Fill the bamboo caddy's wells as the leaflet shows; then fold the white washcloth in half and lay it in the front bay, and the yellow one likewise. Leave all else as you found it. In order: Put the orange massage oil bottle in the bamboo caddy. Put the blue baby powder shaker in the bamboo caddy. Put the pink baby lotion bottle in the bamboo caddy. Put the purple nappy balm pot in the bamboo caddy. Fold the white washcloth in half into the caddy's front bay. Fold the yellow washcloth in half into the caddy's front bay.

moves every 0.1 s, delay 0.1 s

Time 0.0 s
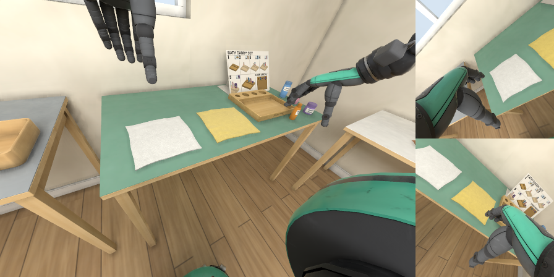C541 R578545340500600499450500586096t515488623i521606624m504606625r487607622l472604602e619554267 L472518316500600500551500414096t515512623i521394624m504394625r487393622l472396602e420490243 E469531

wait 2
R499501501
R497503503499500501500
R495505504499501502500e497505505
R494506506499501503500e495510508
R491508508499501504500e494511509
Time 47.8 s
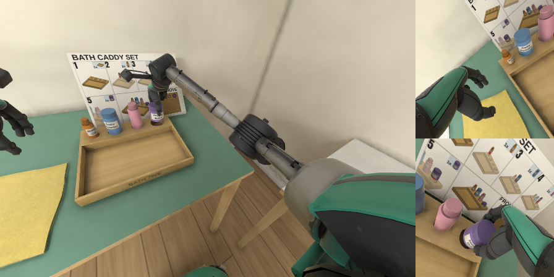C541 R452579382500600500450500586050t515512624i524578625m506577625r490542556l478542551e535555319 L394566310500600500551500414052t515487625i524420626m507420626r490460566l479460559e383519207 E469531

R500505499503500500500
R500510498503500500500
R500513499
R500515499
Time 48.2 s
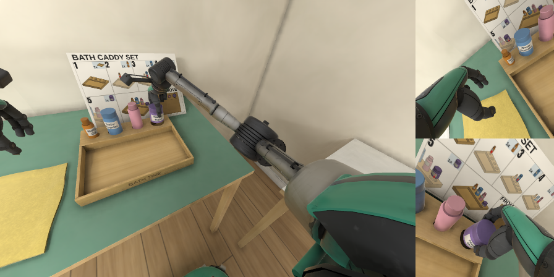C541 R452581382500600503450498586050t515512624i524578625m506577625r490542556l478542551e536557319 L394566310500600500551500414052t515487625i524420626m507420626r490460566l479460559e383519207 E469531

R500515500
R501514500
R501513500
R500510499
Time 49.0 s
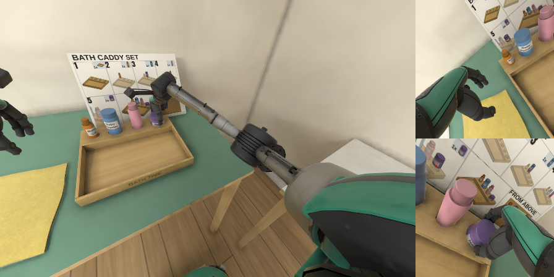C541 R452591382500600503450498586050t515512624i524579625m506577625r490542556l478542551e537561317 L394566310500600500551500414052t515487625i524420626m507420626r490460566l479460559e383519207 E469531

Rt500502500i500499500m500499500r500501500
R500500500t500499500i500501500m500501500r500499500
R500498500t500499500i500502500m500502500r500499500
R500497500t500499500i500502500m500502500
R500493500t500498500i500503500m500503500
R500485500t500493500i500507500m500509500r500499502l500499502
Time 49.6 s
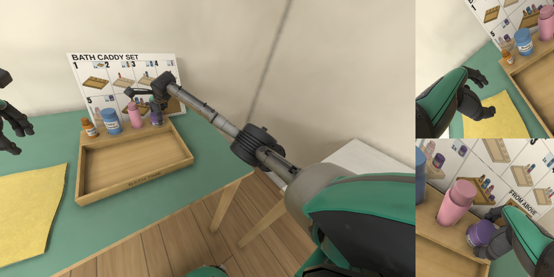C541 R452590382500600503450498586056t515509624i524581626m506580625r490542556l478542551e537561317 L394566310500600500551500414052t515487625i524420626m507420626r490460566l479460559e383519207 E469531

R500475500t500490500i500511500m500512500r500499504l500499503
R500462499t500493500m500510500l501497504
R500454499t500497500r500500506l501499505
R500451500e494475506
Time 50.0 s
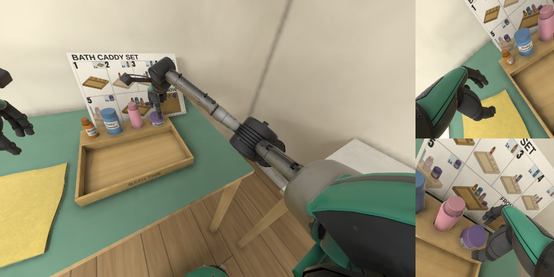C541 R452578382500600503450497586076t515501624i524592626m506591625r490541560l478539554e536557319 L394566310500600500551500414052t515487625i524420626m507420626r490460566l479460559e383519207 E469531

R500454500500500500500r500500504l500500503e494475505
R501464500t500501500e494480503
R500475499r500500502l500500502
R500487500
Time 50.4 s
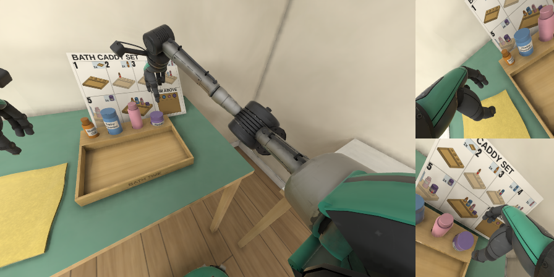C541 R452561382500600503450497586076t515501624i524592626m506592625r490540565l478539558e533547321 L394566310500600500551500414052t515487625i524420626m507420626r490460566l479460559e383519207 E469531

hold
hold
hold
hold
B500505503
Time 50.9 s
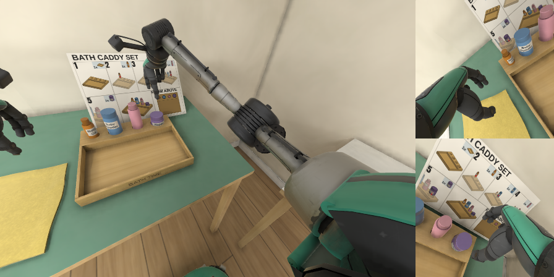C541 R452559382500600503450497586076t515501624i524592626m506592625r490541566l478539559e533546321 L394566310500600500551500414052t515487625i524420626m507420626r490460566l479460559e383519207 E469531

B500513508
B499523513
B499532518
B499540523
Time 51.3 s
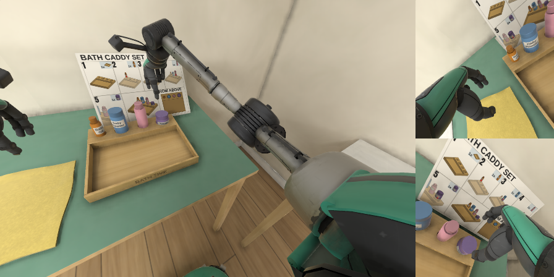C542 R452559382499600503450497586076t515501624i524592626m506592625r490541566l478539559e532546320 L394566310499600500551500414052t515487625i524420626m507420626r490460566l479460559e382519206 E469531

B498547528
B497553531
B497557533
B497560536
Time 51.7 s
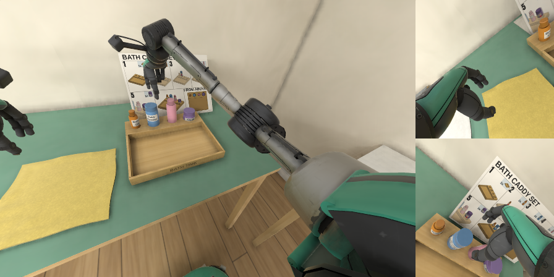C542 R452559382499600503450497586076t515501624i524592626m506592625r490541566l478539559e532546320 L394566310500600500551500414052t515487625i524420626m507420626r490460566l479460559e383519206 E469531

B497563537
B497563537
B497561536
B497558534
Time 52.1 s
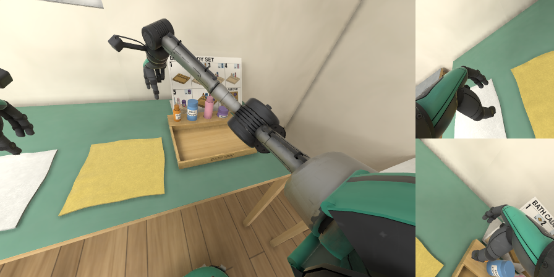C541 R452559382500600503450497586076t515501624i524592626m506592625r490541566l478539559e533546320 L394566310500600500551500414052t515487625i524420626m507420626r490460566l479460559e384519207 E469531

B498554531
B498548528
B499541524
B499533519
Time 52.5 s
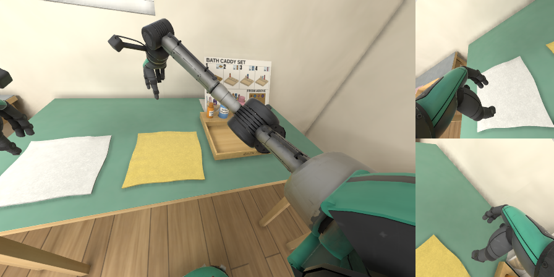C541 R452559382500600503450497586076t515501624i524592626m506592625r490541566l478539559e533546321 L394566310500600500551500414052t515487625i524420626m507420626r490460566l479460559e384519207 E469531

B499524514
B499514509
hold
hold
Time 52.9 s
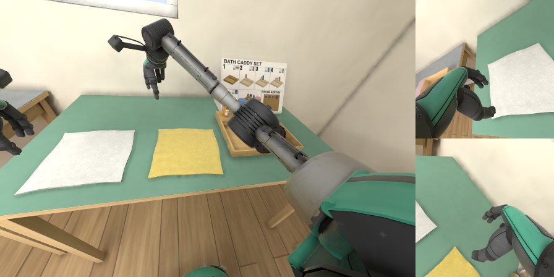C541 R452559382500600503450497586076t515501624i524592626m506592625r490541566l478539559e533546321 L394566310500600501551500414052t515487625i524420626m507420626r490460566l479460559e384519207 E469531

hold
hold
hold
hold
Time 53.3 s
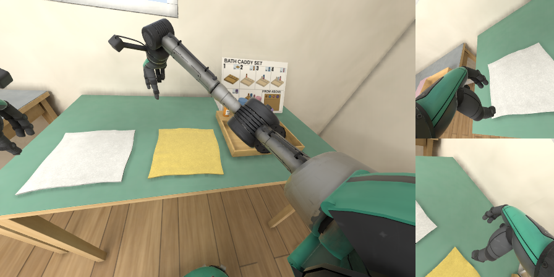C541 R452559382500600503450497586076t515501624i524592626m506592625r490541566l478539559e532546320 L394566310500600500551500414052t515487625i524420626m507420626r490460566l479460559e383519207 E469531

hold
hold
hold
hold
